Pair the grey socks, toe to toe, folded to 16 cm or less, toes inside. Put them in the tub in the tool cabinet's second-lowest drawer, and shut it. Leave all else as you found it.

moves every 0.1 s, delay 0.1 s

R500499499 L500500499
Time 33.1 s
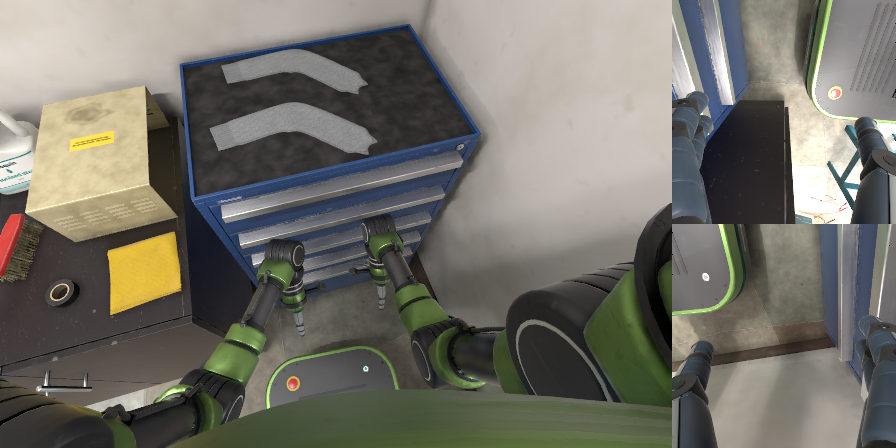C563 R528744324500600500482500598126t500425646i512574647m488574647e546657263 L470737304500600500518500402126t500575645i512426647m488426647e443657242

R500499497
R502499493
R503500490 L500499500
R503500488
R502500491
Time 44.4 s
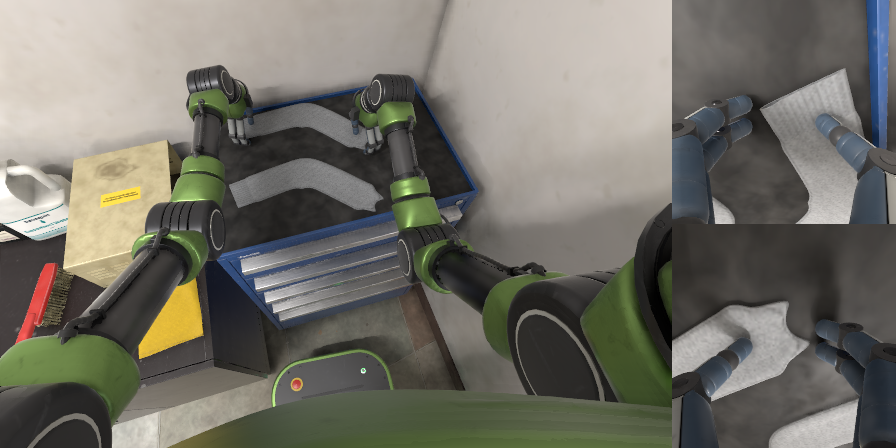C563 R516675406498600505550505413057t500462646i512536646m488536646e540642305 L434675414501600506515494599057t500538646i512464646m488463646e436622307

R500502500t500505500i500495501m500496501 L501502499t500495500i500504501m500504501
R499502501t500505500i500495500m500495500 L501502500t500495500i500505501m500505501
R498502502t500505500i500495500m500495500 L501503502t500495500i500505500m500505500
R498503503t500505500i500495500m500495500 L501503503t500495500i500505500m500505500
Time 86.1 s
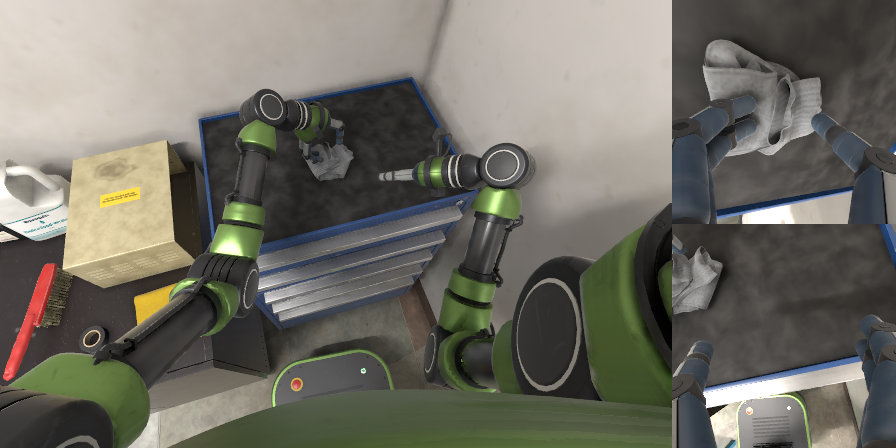C563 R542654359484582555599510513126t500425645i512574646m488574647e551657260 L493666390530594516582466545050t500534646i512467646m488467646e449638289

L497462495501499501500
L479464485501498502500
L464472476501497504500
L449486467501495506500
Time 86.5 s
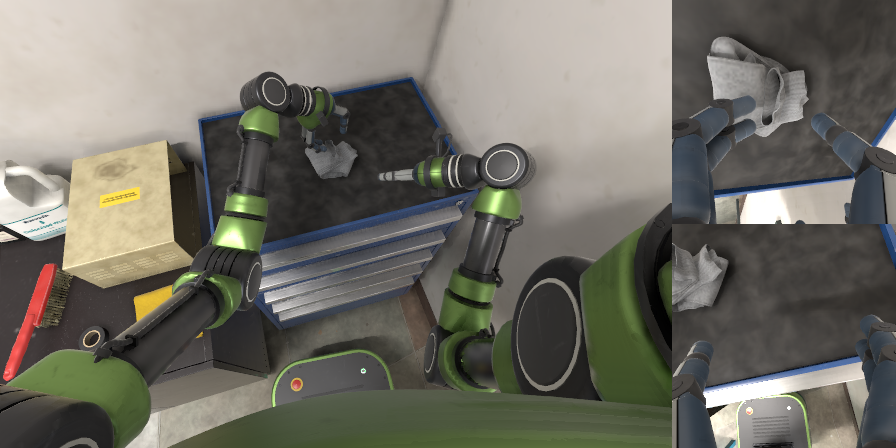C563 R542654359484582555599510513126t500425645i512574646m488574647e551657260 L493655390529594517582466546050t500534646i512467646m488467646e449637291

L440495462501494508500
L435501459501493509500
L434502458501493509500
L433503458501493510500
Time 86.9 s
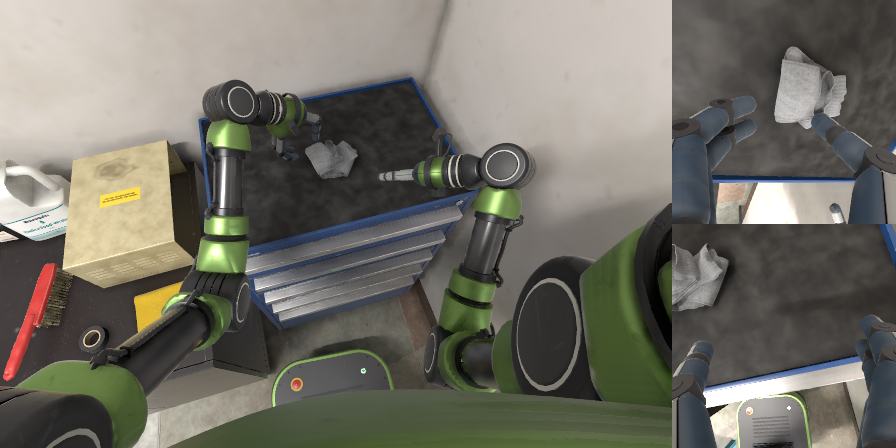C563 R542654359484582555599510513126t500425645i512574646m488574647e551657260 L475652378520596521581472551050t500534646i512467646m488467646e444644282

L434503458501494510500
L433503458500493510500
L434503458500493509500
L434503459501493509500
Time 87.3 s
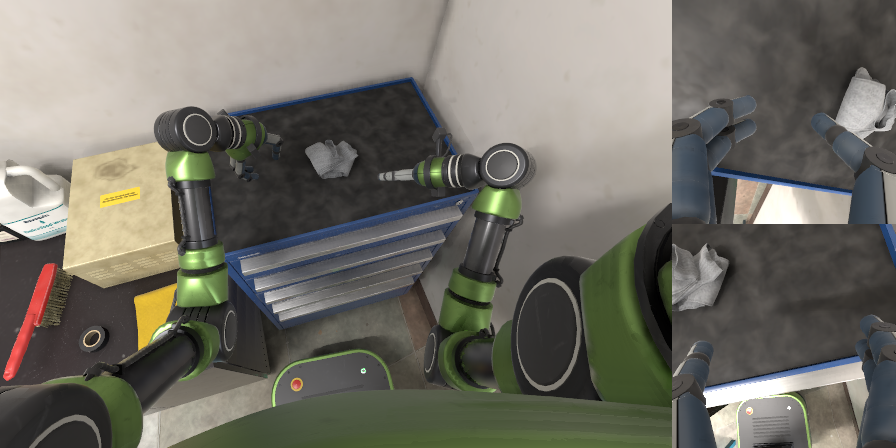C563 R542654359484582555599510513126t500425645i512574646m488574647e551657260 L452653364508597524580479557050t500534646i512467646m488467646e438650269

L437503461501494509500
L447503467501495508500
L461502475500496506500
L478501485
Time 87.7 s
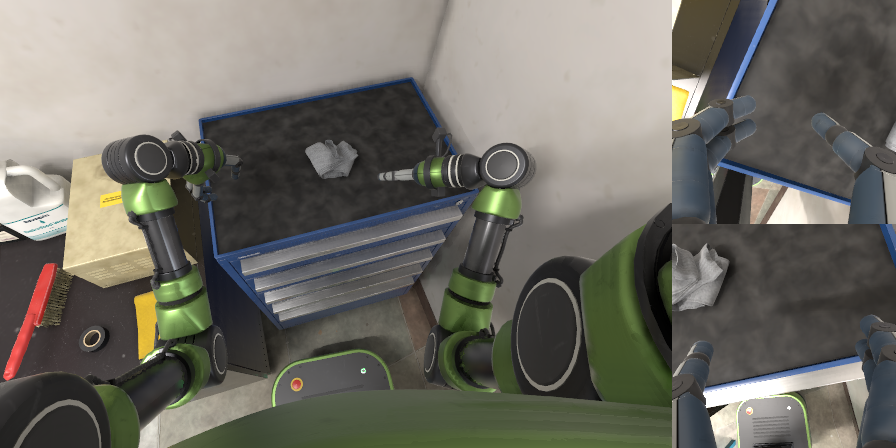C563 R542654359484582555599510513126t500425645i512574646m488574647e551657261 L430653352497597526577486562050t500534646i512467646m488467646e435654259

L490500493
hold
L500500499500500501500
hold
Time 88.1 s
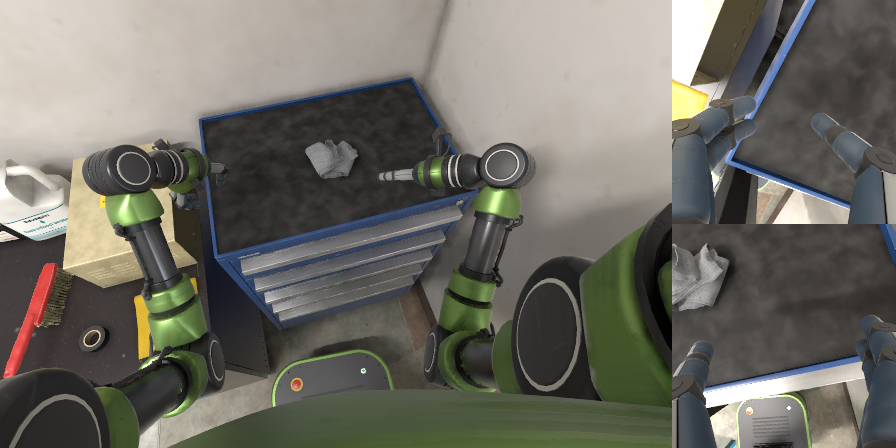C563 R542654359484582555599510513126t500425645i512574646m488574647e551657261 L425654348494597525576488564050t500534646i512467646m488467646e434654257

hold
B499500501
B494498508
B484494520
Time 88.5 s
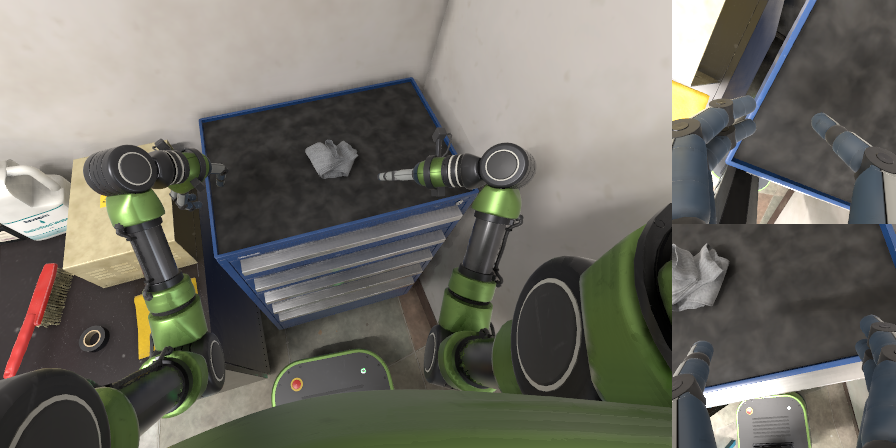C563 R542654359484582555599510513126t500425645i512574646m488574647e551657260 L425654348493597525576489564050t500534646i512467646m488467646e434654256

B471489536
B460484550
R502497494501500500500 B451480562
B445477570
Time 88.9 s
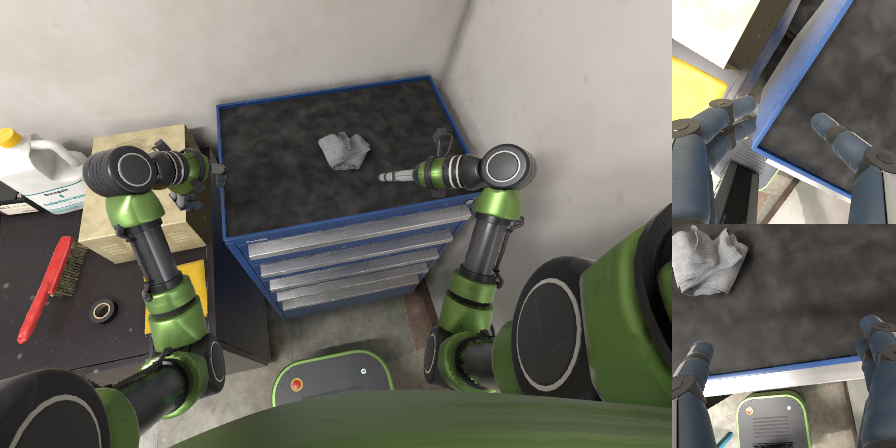C563 R543654357485582555599510513126t500425645i512574646m488574647e552657258 L425654347493597525576489564050t500534646i512467646m488467646e435654254

B441476575
B440475577
B441475576
B445477570
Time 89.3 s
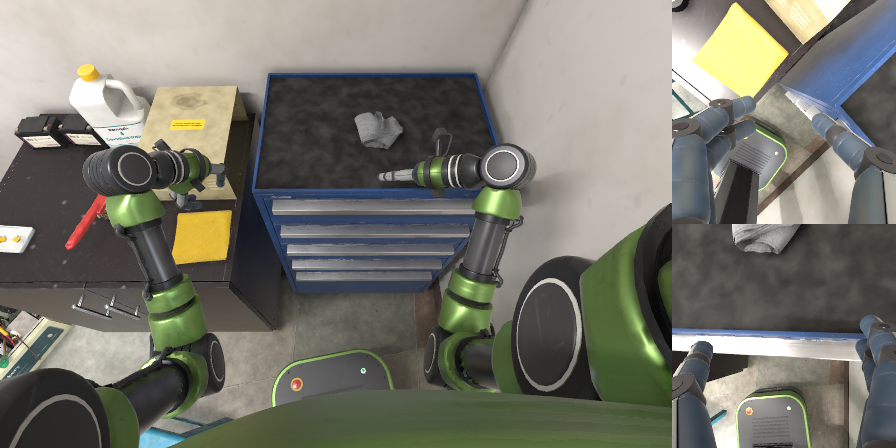C563 R542653359485582555599510513126t500425645i512574646m488574647e551657261 L425654348493597525576489564050t500534646i512467646m488467646e434654257

B452481562
B461485550
B471489537
B483494521
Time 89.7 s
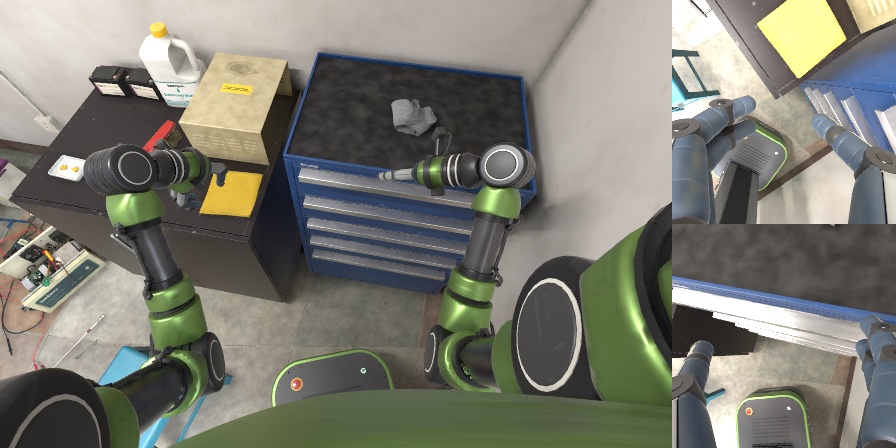C563 R542653360485582555599510513126t500425645i512574646m488574647e550657262 L424654349493596526576488564050t500534646i512467646m488467646e433654258

hold
R499501502
hold
hold
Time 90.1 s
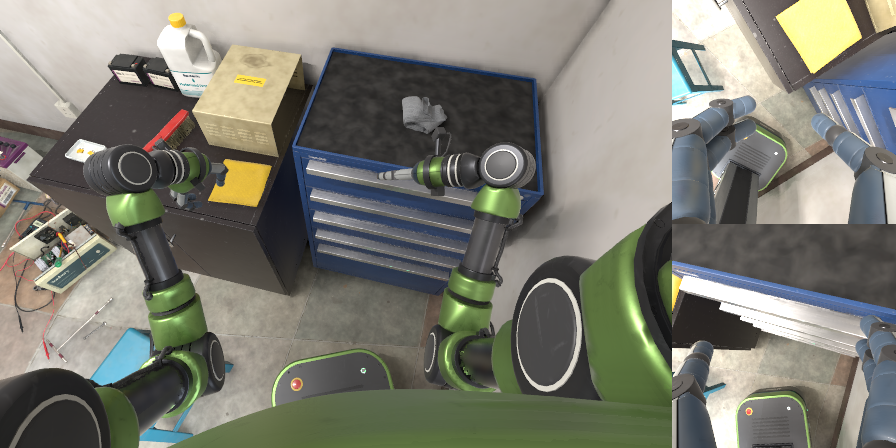C563 R542654359485582555599510513126t500425645i512574646m488574647e551657261 L424654348493596525576489564050t500534646i512467646m488467646e434654257

hold
hold
hold
hold
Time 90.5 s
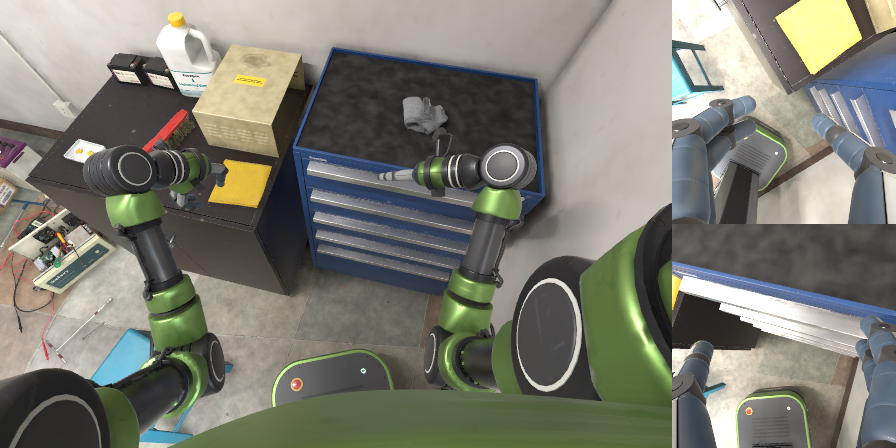C563 R542654359485582555599510513126t500425645i512574646m488574647e551657260 L425654348493596525576489564050t500534646i512467646m488467646e434654256

hold
hold
hold
hold
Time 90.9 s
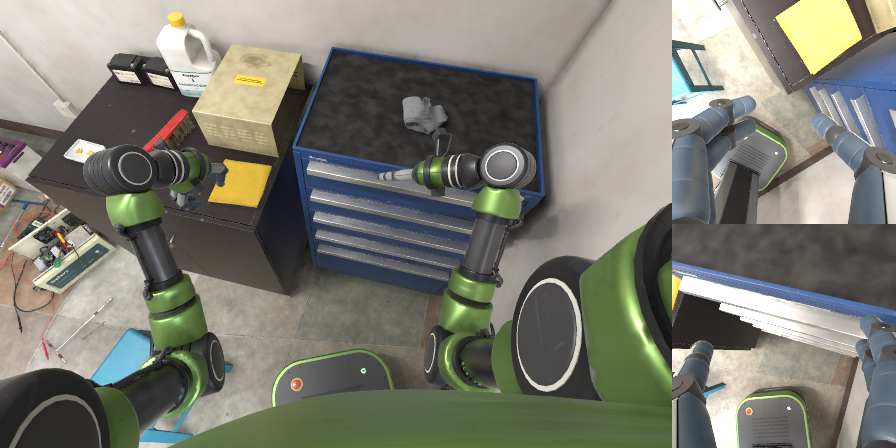C563 R542654359485582555599510513126t500425645i512574646m488574647e551657260 L425654348493597525576489564050t500534646i512467646m488467646e434654256

R502499507498502500500
R505499517496505500500
R509499536492509500500
R512499550489513500500
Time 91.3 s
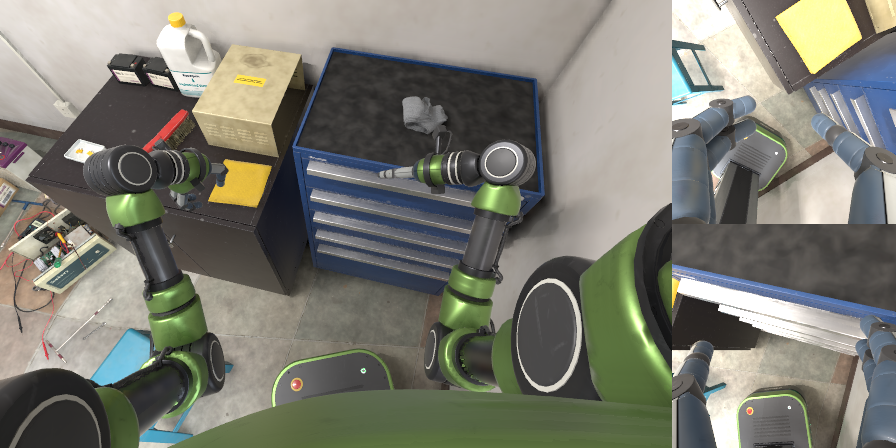C563 R543654361486583554599510511126t500425645i512574646m488574647e552657263 L425654348493597525576489564050t500534646i512467646m488467646e434654257

R515499564486516500500
R518498572484518500500
R519498576483519500500
R519497577483520500500
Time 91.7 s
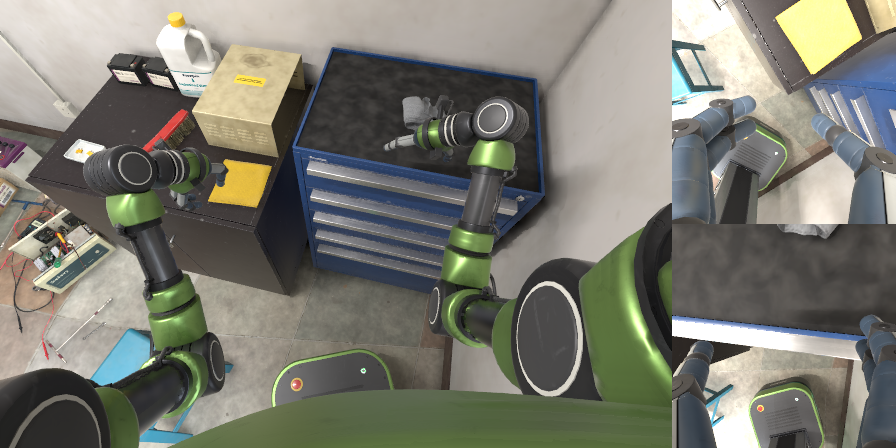C563 R548654381494591542599510492126t500425645i512574646m488574647e555652284 L425654348493597525576489564050t500534646i512467646m488467646e434654256

R519498577483520500500
R519497576484520500500
R518498572485519500500
R517498566487517500500
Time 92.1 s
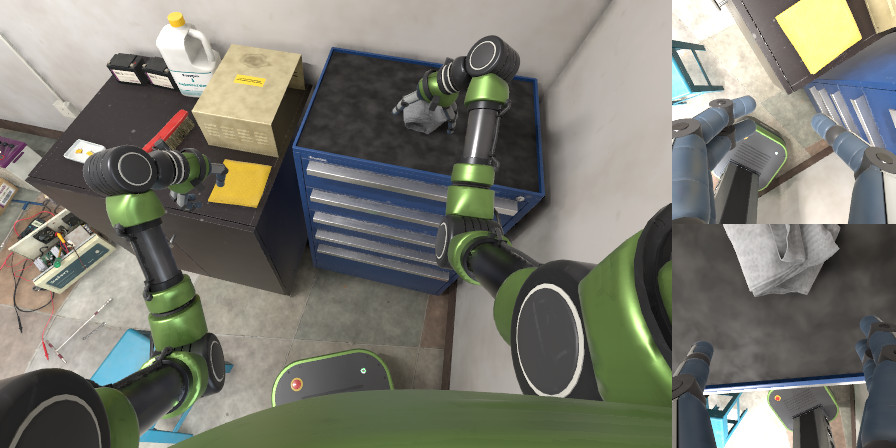C563 R555654407501598522594506468126t500425645i512574646m488574647e559637311 L425654348493597525576489564050t500534646i512467646m488467646e434654256

R514498551490514500500
R510498535493510500500
R505498517
R502498506
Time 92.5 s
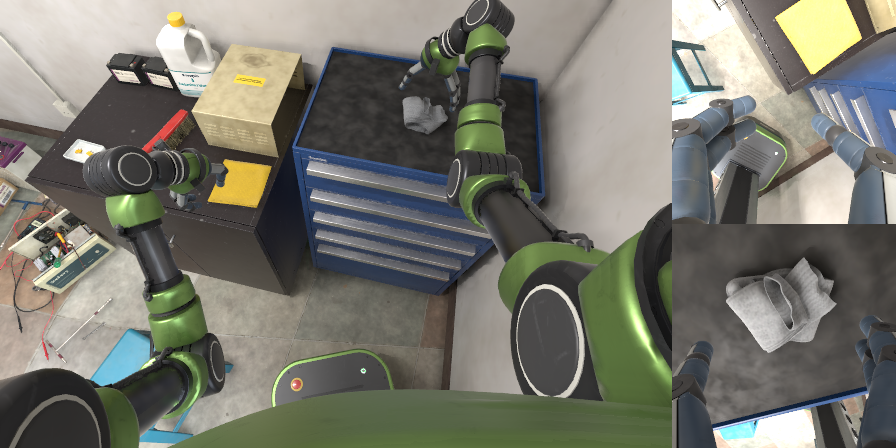C563 R560654426503600507587501451126t500425645i512574646m488574647e561616329 L425654347493597525576489564050t500534646i512467646m488467646e434654255

hold
R500499499
hold
R500501499 L500500500
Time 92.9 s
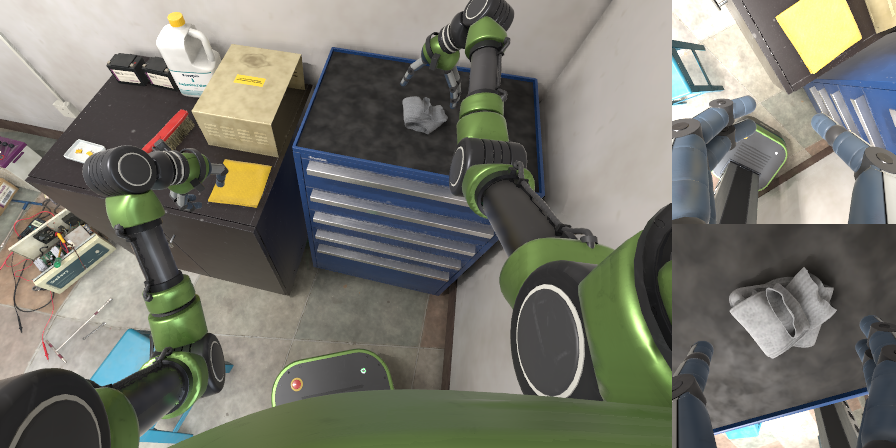C563 R560654428503600506586500449126t500425645i512574646m488574647e561614331 L425654348493597525576489564050t500534646i512467646m488467646e434654256

R500504499499500500500 L504503501501502502500
R500510498498499500500 L509506503501504504500
R500520498497498501500 L518513506503507508500
R500529498496497502500 L526518509504510511500
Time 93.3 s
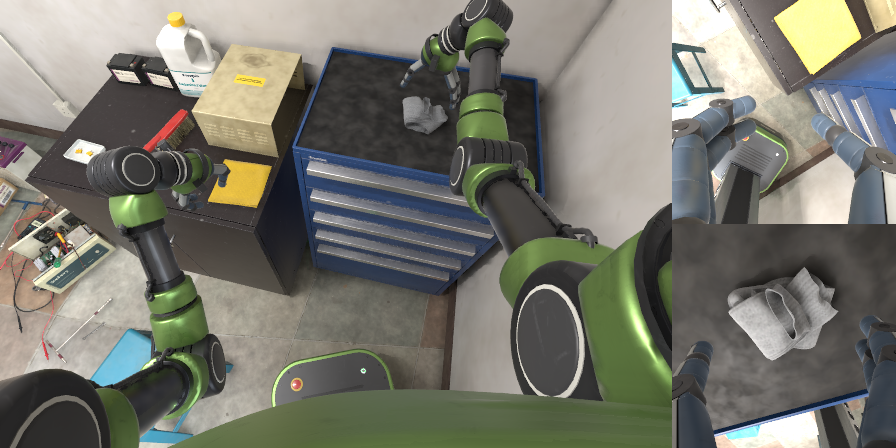C563 R561655428503600505586500450126t500425645i512574646m488574647e561613332 L426655348492596526578490562050t500534646i512467646m488467646e435654255

R500534498496497503500 L532523510505513514500
R500534498 L535525511505515516500
R500532498499499501500 L535527511505516517500
R499528498 L535527510506517517500
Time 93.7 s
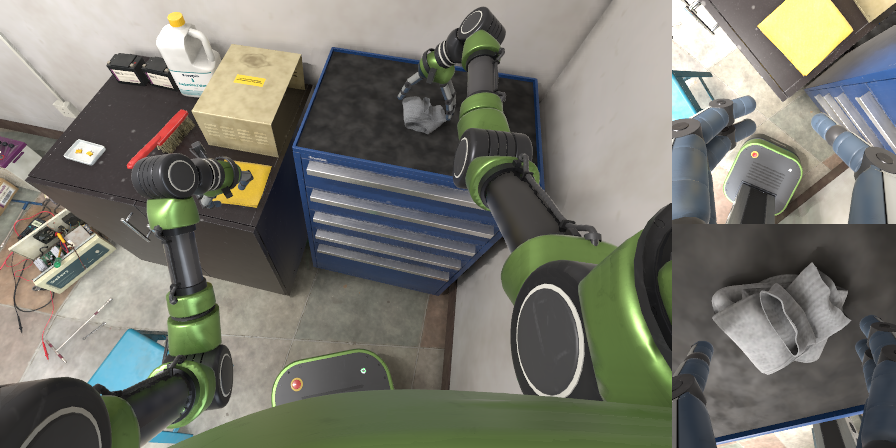C563 R561666428501600500588500452126t500425645i512574646m488574647e562610333 L435662352481593532586500551050t500534646i512467646m488467646e438655252

R499521499 L534528509506517518500
R499514498t500505500i500496500m500496500 L534527508507517518500
R499507498t500513500i500488500m500488500 L533527508507518518500
Rt500512500i500488500m500488500 L533527507507518519500
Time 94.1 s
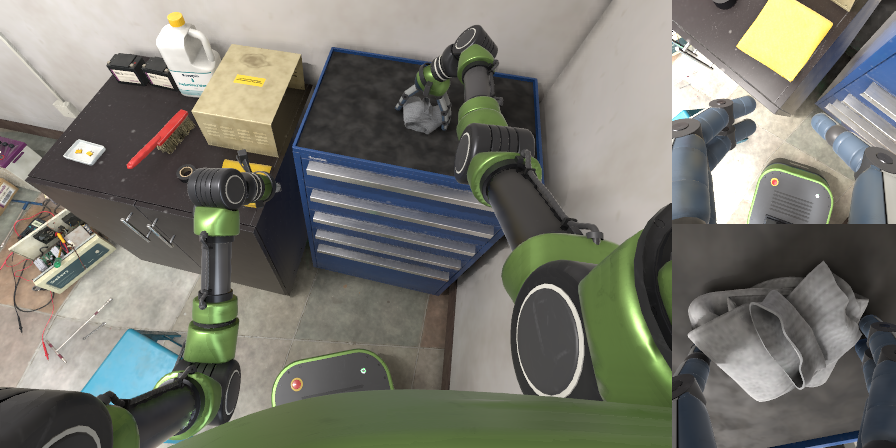C563 R561675428500600500588500453126t500426645i512573647m488573647e562608334 L447671356469585543593517533050t500534646i512467646m488467646e442656247

Rt500512500i500489500m500489500 L533526507507519519500
R499499498t500512500i500489500m500488500 L533526506507519519500
Rt500512500i500488500m500488500 L532525506508520519500
Rt500512500i500488500m500488500 L532524505508520519500
